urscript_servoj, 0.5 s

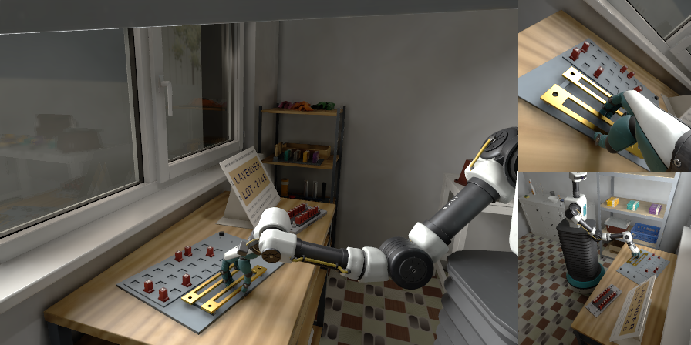R joints 41 -9 66 -28 -71 34, 649 -200 27, 0 1 -100, 87 -48 0, 32, tips 15 23 124, 24 70 125, 7 70 125, -10 40 64, -21 39 58. Torso joints 287. Base. Camera 515 577 544, 10 -96 -25, -99 -11 2
servoj([0.7095, -0.1619, 1.1513, -0.4830, -1.2383, 0.5963])
rq_move(170)
set_thumb([0.015, 0.023, 0.124])
set_index([0.024, 0.070, 0.125])
set_middle([0.007, 0.070, 0.125])
set_ring([-0.010, 0.040, 0.064])
set_little([-0.021, 0.039, 0.058])
set_torso([0.287])
set_base([0.000, 0.000, 0.0000])

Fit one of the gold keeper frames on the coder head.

servoj([0.7350, -0.1632, 1.2305, -0.4701, -1.3322, 0.5506])
rq_move(210)
set_thumb([0.016, 0.036, 0.121])
set_index([0.023, 0.064, 0.124])
set_middle([0.006, 0.063, 0.123])
set_ring([-0.010, 0.040, 0.059])
set_little([-0.021, 0.039, 0.054])
set_base([0.000, 0.000, -0.0001])
